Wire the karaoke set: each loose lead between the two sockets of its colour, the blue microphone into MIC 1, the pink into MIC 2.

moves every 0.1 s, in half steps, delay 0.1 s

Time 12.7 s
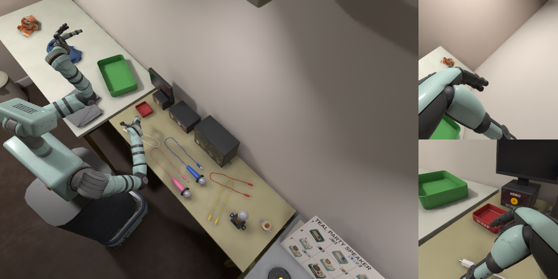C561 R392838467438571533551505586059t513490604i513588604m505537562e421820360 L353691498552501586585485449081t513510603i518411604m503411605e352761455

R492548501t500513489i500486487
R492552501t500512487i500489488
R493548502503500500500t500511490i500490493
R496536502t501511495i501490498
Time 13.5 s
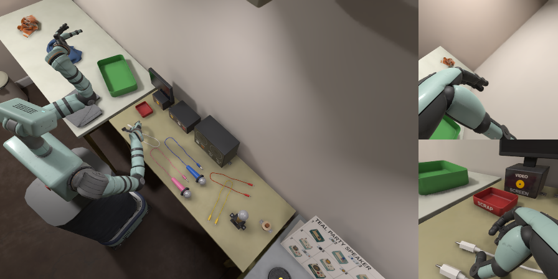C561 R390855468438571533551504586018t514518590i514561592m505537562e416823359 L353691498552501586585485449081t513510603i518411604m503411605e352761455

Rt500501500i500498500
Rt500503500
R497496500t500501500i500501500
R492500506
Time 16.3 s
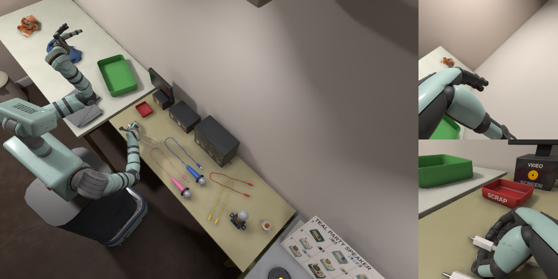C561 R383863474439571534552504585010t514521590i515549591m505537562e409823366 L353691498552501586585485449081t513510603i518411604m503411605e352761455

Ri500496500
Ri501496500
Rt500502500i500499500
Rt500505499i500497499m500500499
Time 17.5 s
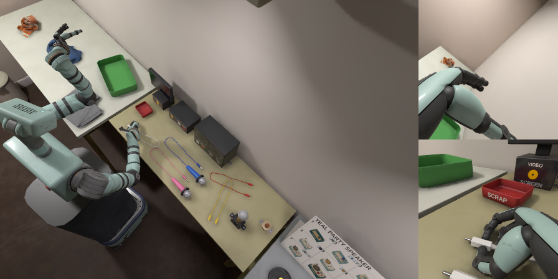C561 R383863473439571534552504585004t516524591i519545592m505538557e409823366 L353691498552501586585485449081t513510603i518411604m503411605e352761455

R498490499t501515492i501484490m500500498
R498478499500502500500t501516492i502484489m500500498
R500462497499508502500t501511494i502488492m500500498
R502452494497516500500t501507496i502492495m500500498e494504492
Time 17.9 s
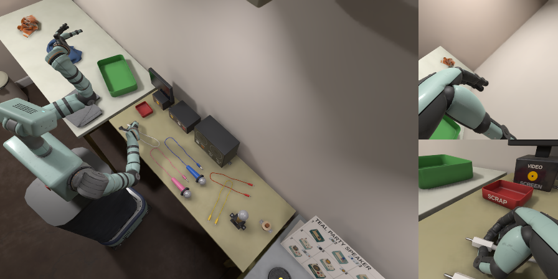C561 R383861474439571534552505585003t514525591i516544592m505538555e409823366 L353691498552501586585485449081t513510603i518411604m503411605e352761455

R516456487497522500500m500500498e502504488
R534464482497528500500e508506481
R552472476497532500500t501508496i502491495e518506476
R565478469496534502500t501510495i502490494e526502472
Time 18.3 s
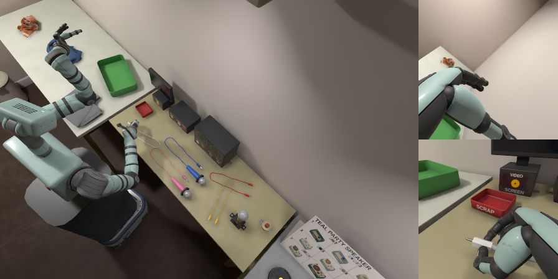C561 R387852472445572542566507575004t514525591i516544592m505538553e408825362 L353691498552501586585485449081t513510603i518411604m503411605e352761455

R569482464496536502500t501511494i502488493e530498470
R571484466497536503500t502513493i503487492e520500473
R571488466497534503500t502514492i503486490e502508473
R572490464496536502500t502516491i503485489e492512475
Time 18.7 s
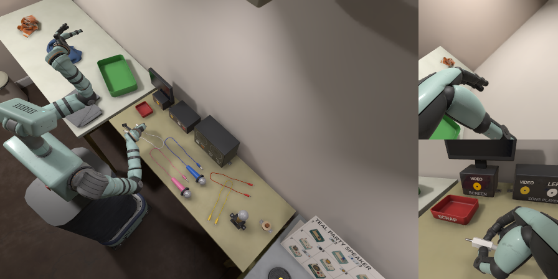C561 R403848465456572553583510555003t514525591i516544592m505538552e414825355 L353691498552501586585485449081t513510603i518411604m503411605e352761455

R572492464496536502500e488510480
R571494466496536502500e486508483
R571496466497536503500e496504486
R571498466497536503500e513498488
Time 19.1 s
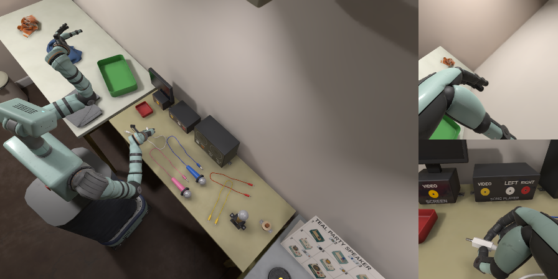C561 R420847457471573562595513530003t514525591i516544592m505538552e412827350 L353691498552501586585485449081t513510603i518411604m503411605e352761455

R571498466497536503500t502514492i503486491e511498491
R574496465499536502500t502512493i503487492e498500496
R572498464499536502500t501510494i502489493e493502499
R571498466497536503500t502512493i503488492e495502503
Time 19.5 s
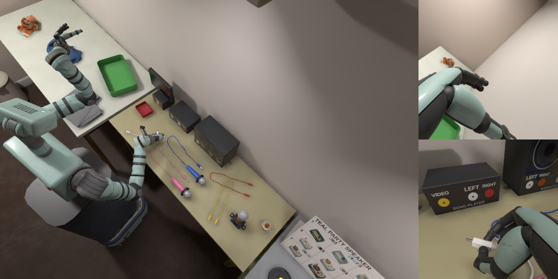C561 R440847449488573567599516499003t514525591i516544592m505538552e413827347 L353691498552501586585485449081t513510603i518411604m503411605e352761455

R571498466497536503500t502513493i503486491e498500509
R571500466499536504500t502515492i503485490
R571502466499536504500t502516491e509494511
R572502467500536503500i503485489e517492511
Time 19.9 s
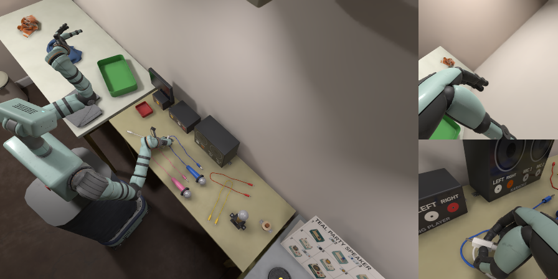C561 R455847442502574567595519476003t514525591i516544592m505538552e412827348 L353691498552501586585485449081t513510603i518411604m503411605e352761455

R572502467500536503500e513492516
R571504466499536504500
R568506469500534503500
R566508472500534503500
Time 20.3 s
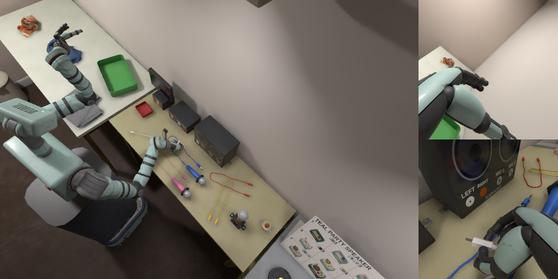C561 R472849435518574564584523451003t514525591i516544592m505538552e415826351 L353691498552501586585485449081t513510603i518411604m503411605e352761455

R559508479500532503500
R552510489500528503500e521480531
R538512501502524501500e523478532
R528510510500518500500
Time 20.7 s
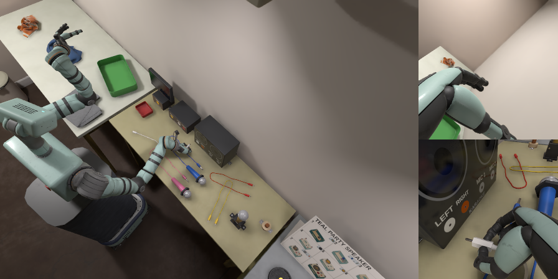C561 R487852430532575558567525431003t514525591i516544592m505538552e419822359 L353691498552501586585485449081t513510603i518411604m503411605e352761455

R518508513500514500500
R511506512500510500500
Rt502512494i502488493
Rt501507496i501492496
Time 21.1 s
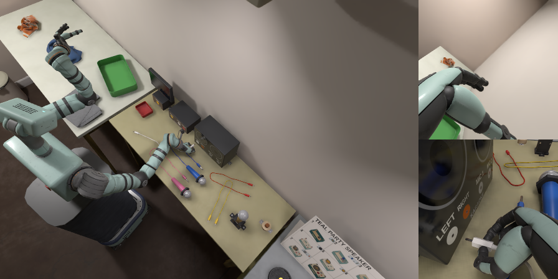C561 R491855433537575555561526425003t514525591i516544592m505538552e421819363 L353691498552501586585485449081t513510603i518411604m503411605e352761455

hold
hold
R498498499
hold
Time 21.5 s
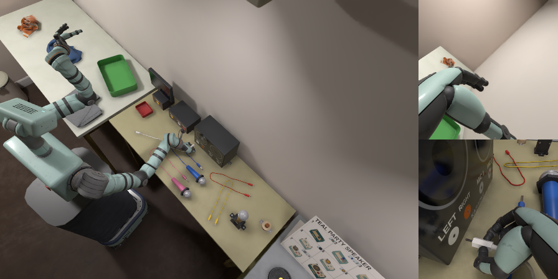C561 R491855433537575555561525425004t514525591i516545592m505538552e421819364 L353691498552501586585485449081t513510603i518411604m503411605e352761455

hold
hold
hold
hold
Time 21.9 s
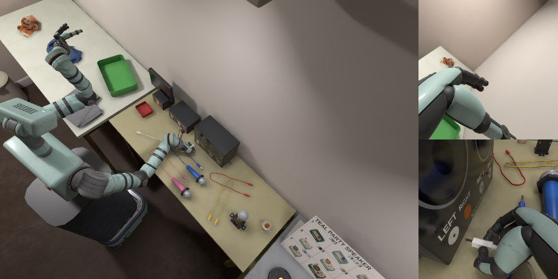C561 R492855433537575555561525425004t514525591i516545592m505538552e421819364 L353691498552501586585485449081t513510603i518411604m503411605e352761455

hold
hold
hold
hold
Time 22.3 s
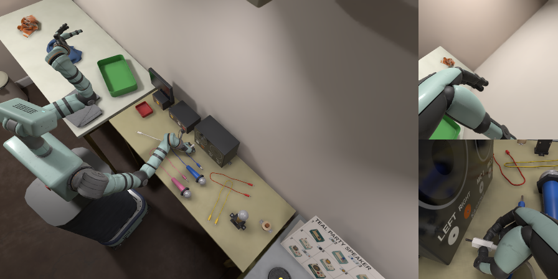C561 R492855433537575555561525425004t514525591i516545592m505538552e421819364 L353691498552501586585485449081t513510603i518411604m503411605e352761455

hold
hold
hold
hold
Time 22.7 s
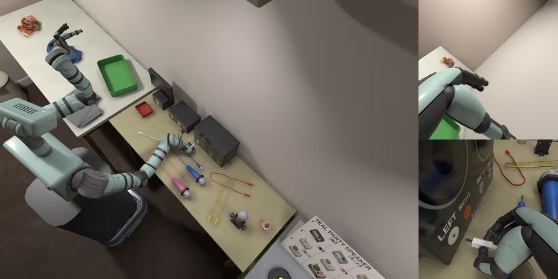C561 R492855433537575555561525425004t514525591i516545592m505538552e421819364 L353691498552501586585485449081t513510603i518411604m503411605e352761455

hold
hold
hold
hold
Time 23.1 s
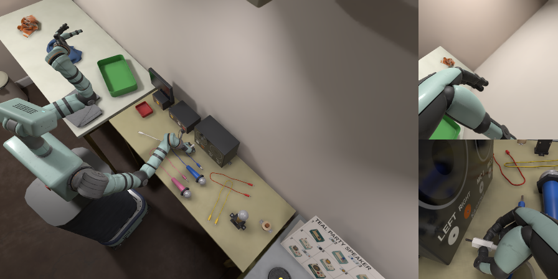C561 R492855433537575555561525425004t514525591i516545592m505538552e421819364 L353691498552501586585485449081t513510603i518411604m503411605e352761455

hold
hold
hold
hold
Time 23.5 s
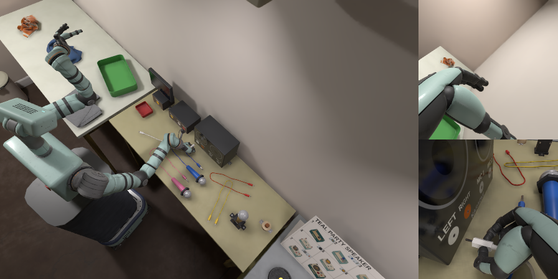C561 R492855433537575555561525425004t514525591i516545592m505538552e421819364 L353691498552501586585485449081t513510603i518411604m503411605e352761455

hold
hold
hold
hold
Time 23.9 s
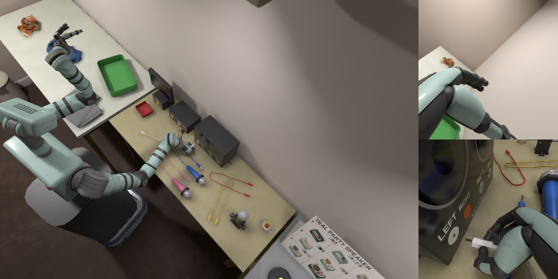C561 R492855433537575555561525425004t514525591i516545592m505538552e421819364 L353691498552501586585485449081t513510603i518411604m503411605e352761455

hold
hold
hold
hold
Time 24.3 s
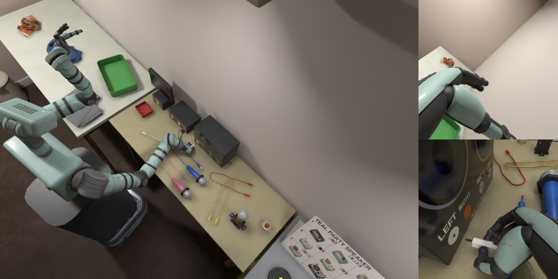C561 R492855433537575555561525425004t514525591i516545592m505538552e421819364 L353691498552501586585485449081t513510603i518411604m503411605e352761455

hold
R503496503504500495500
R508496506508498491500
R509496508508496491500t502507496i501491495
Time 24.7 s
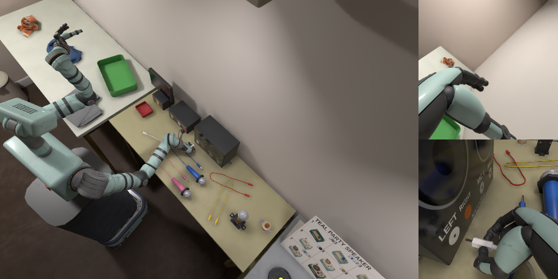C561 R492855433538574556561526425004t514525591i516545592m505538552e421819364 L353691498552501586585485449081t513510603i518411604m503411605e352761455

R509496508509496492500
R506496505
R503498503503500497500
R502496504
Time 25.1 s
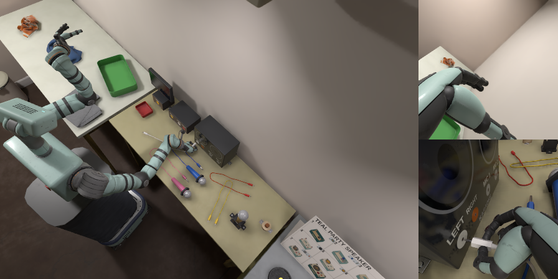C561 R495855435541568561564526428004t515525591i518545593m505538552e423818362 L353691498552501586585485449081t513510603i518411604m503411605e352761455

R502496504
R503496503
R505494504t502508496i499490493
R505496507t503510495i500489492
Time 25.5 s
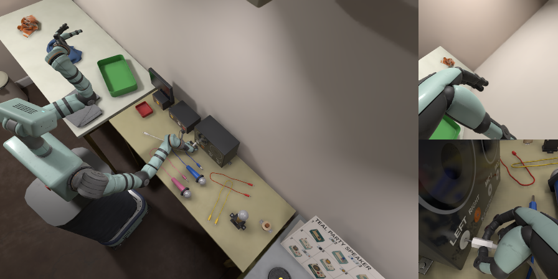C561 R495855436541568561564526428003t514525591i518544592m505538552e423818363 L353690498552501586585485449081t513510603i518411604m503411605e352761455

R505496507t504511494i500488491
R505496507t505513493i502487491
Rt505514492i503486490
Rt505516492i503485490
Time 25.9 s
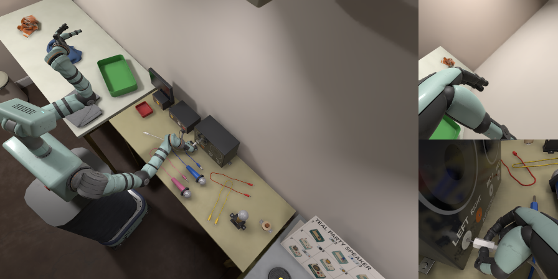C561 R495854437541568561564526428003t513525591i516545592m505538552e424817364 L353690498552501586585485449081t513510603i518411604m503411605e352761455

hold
hold
hold
hold
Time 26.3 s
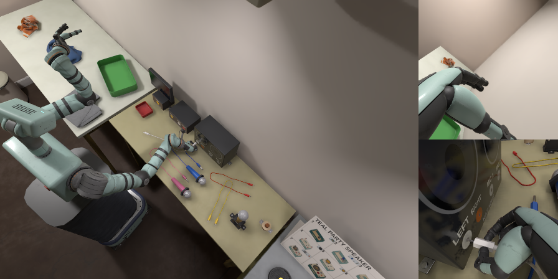C561 R495855437541568561564526428003t513525591i516545592m505538552e424817364 L353690498552501586585485449081t513510603i518411604m503411605e352761455

hold
R504496501
R503496500
R500498497
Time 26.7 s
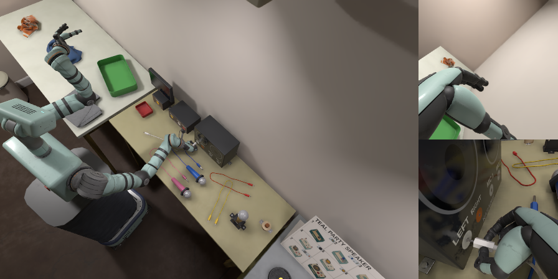C561 R495854436541567561564526428003t513525591i516545592m505538552e424817364 L353690498552501586585485449081t513510603i518411604m503411605e352761455

R495498496
R494496495
R492496494t503514492i503487491
Rt502510495i502491495
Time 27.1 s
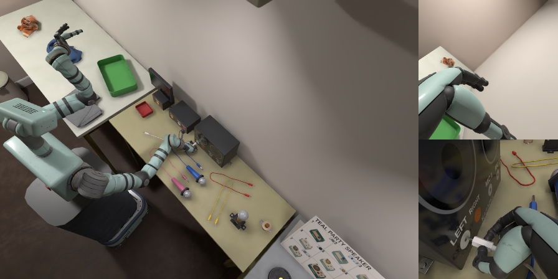C561 R495855436541568561564526428003t516525591i516544592m505538552e423818363 L353691498552501586585485449081t513510603i518411604m503411605e352761455

Rt501507496i501493496
hold
hold
Ri502492496
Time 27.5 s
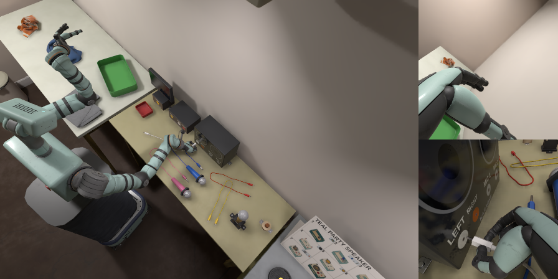C561 R494855435541568561564526428004t516525591i516544592m505538552e422818362 L353691498552501586585485449081t513510603i518411604m503411605e352761455

hold
R498496499499494502500
R497496497497490503500
R497496497497488503500
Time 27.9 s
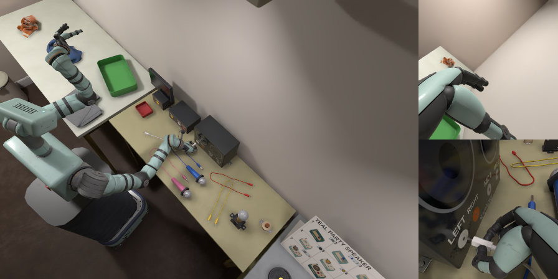C561 R494855435539569562566526429004t516525591i516545592m505538552e423819361 L353691498552501586585485449081t513510603i518411604m503411605e352761455

R498496499497488500500
R500496500499492502500
R502496501
R503496503
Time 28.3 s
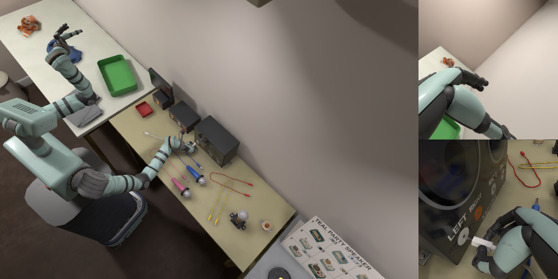C561 R494855435533570563570526434004t516525591i516545592m505538552e424818360 L353691498552501586585485449081t513510603i518411604m503411605e352761455

R502496504
R502496504
R503496503
R503496503
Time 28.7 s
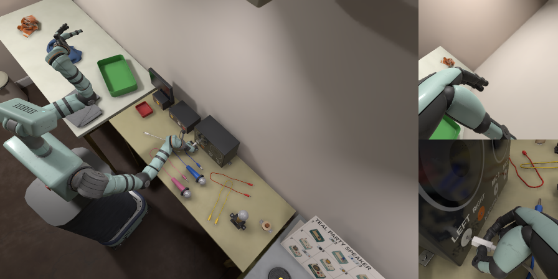C561 R495855436533570563570526434004t517525591i516545592m505538552e425818361 L353691498552501586585485449081t513510603i518411604m503411605e352761455

R502496504
R502496504t500509496i501490494
Rt500510495i502488492
Rt500512494i502487491
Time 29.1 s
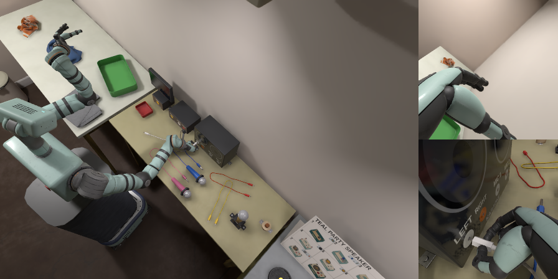C561 R496855437533570563570526434004t516525591i517545592m505538552e425817362 L353690498552501586585485449081t513510603i518411604m503411605e352761455

Rt501513493i502486490
Rt501515492i503485489
Rt502518490i504483487
R500496503t503520488i505481484
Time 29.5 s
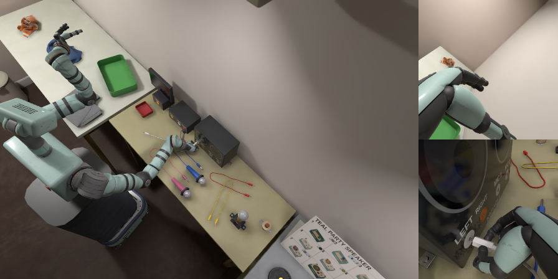C561 R496855437533570563570526434003t515525591i516544592m505538552e425817362 L353691498552501586585485449081t513510603i518411604m503411605e352761455

R502494507t503521488i505480484
R504494508
R505496510t503521487
R504496511
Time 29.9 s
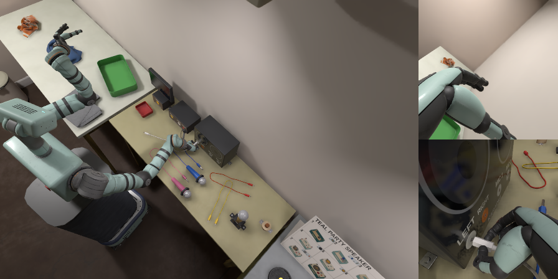C561 R497855438533570563570526434003t515525591i516544592m505538552e426816363 L353690498552501586585485449081t513510603i518411604m503411605e352761455

R505494512
R507494514
R505494512
R505494512
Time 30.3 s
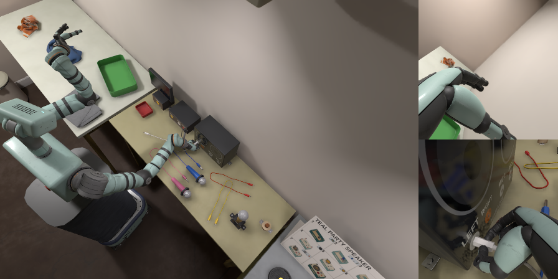C561 R498855439533570563570526434003t515526591i516545592m505538552e426815365 L353690498552501586585485449081t513510603i518411604m503411605e352761455

R508494515
hold
hold
hold
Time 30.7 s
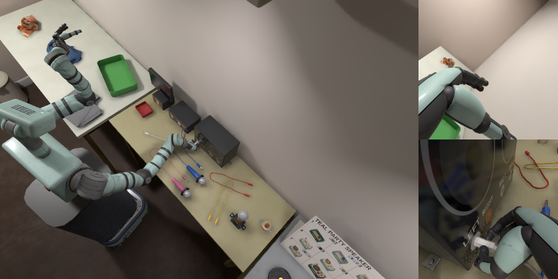C561 R498855439534570563570526433003t514526591i516545592m505538552e427814365 L353690497552501586585485449081t513510603i518411604m503411605e352761455

R502494507
R497496500
R494496498
R493496496
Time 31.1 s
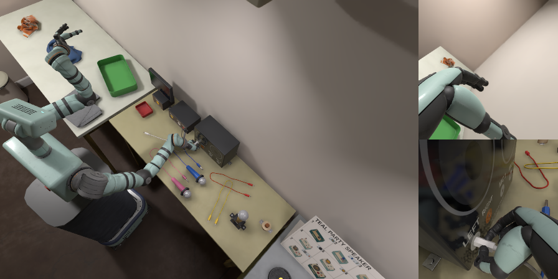C561 R498855439534570563570526434003t515526591i516545592m505538552e426815365 L353691498552501586585485449081t513510603i518411604m503411605e352761455

R493494496
hold
hold
hold
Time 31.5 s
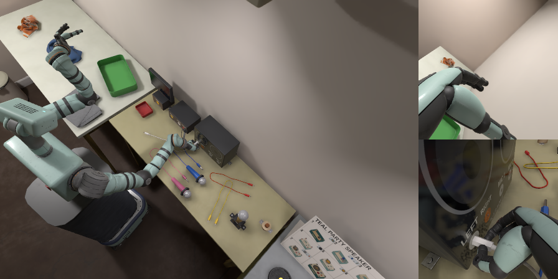C561 R497855438533570563570526434003t516526591i516545592m505538552e426816364 L353691498552501586585485449081t513510603i518411604m503411605e352761455

Rt501520486
hold
R497496500t500511494i503488493
R499496502t500499500i500499500
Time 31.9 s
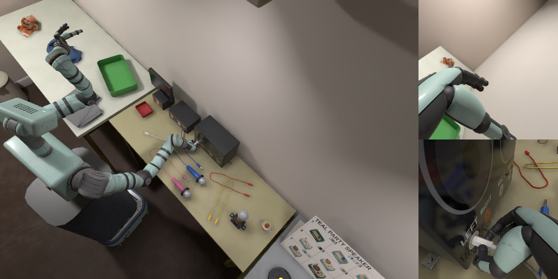C561 R497855438533570563570526434003t516526591i516545592m505538552e426816364 L353691498552501586585485449081t513510603i518411604m503411605e352761455

R500494503i500501500
R500492503t500498500i500501500
R499490502t501498499i500502499
R497488500t501497499i500502499
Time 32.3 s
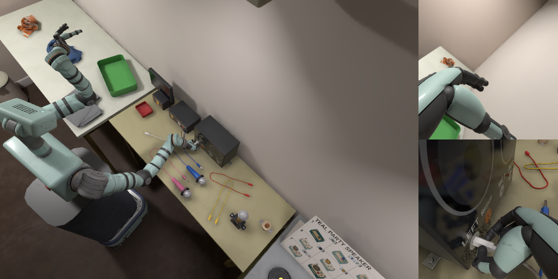C561 R497854439533570563570526434006t516524591i515547593m505538552e426816364 L353691498552501586585485449081t513510603i518411604m503411605e352761455

R498488499t499493500i499511499m500499504
Rt498495500i498513498m500498506
R497494497t498499500i499509499m500499507
Ri500503500m500500505
